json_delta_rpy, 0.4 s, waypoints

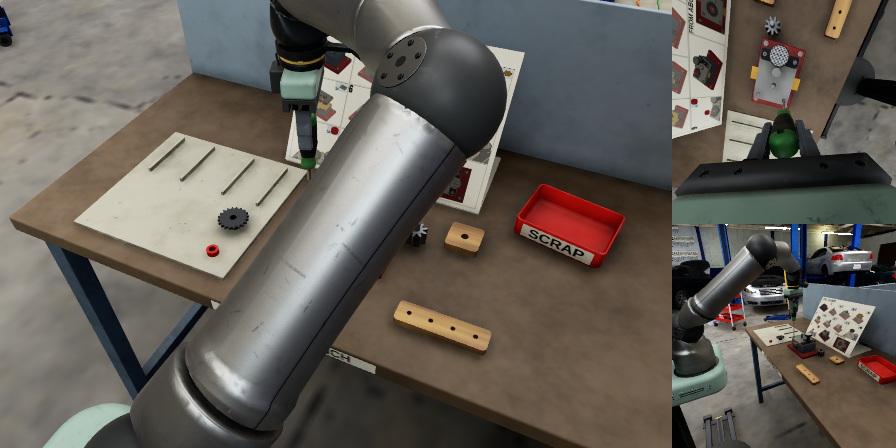R 563 127 245, 0 0 -100, -94 -35 0, 33. Camera -47 -217 741, 64 31 -70, 43 -90 -1

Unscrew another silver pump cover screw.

{"arm": {"position": {"x": -1.4, "y": 0.4, "z": 0.4}, "rotation": {"roll": 0.0, "pitch": 0.0, "yaw": -52.6}, "grip": 0.00}}
